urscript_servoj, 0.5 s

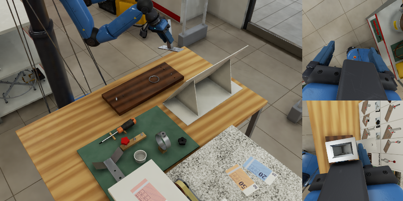R joints 12 11 119 6 -100 -49, 558 -293 265, 51 0 -86, 55 -77 32, 31. L joints 0 3 118 0 -106 -7, 484 216 183, 26 0 -97, -12 -99 -3, 94. Torso joints 817. Base. Camera 316 -1479 1073, 9 69 -72, 99 -14 -1
servoj([0.2121, 0.1921, 2.0757, 0.1114, -1.7436, -0.8598]) # right
rq_move(171) # right
servoj([0.0004, 0.0486, 2.0522, -0.0001, -1.8417, -0.1216]) # left
rq_move(0) # left
set_torso([0.817])
set_base([0.000, 0.000, 0.0000])

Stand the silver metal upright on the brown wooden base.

servoj([0.2925, 0.1353, 1.7572, 0.3684, -1.5270, -0.7813]) # right
rq_move(255) # right
servoj([0.0022, 0.0448, 2.0573, 0.0009, -1.8412, -0.1229]) # left
set_base([0.000, 0.000, 0.0004])
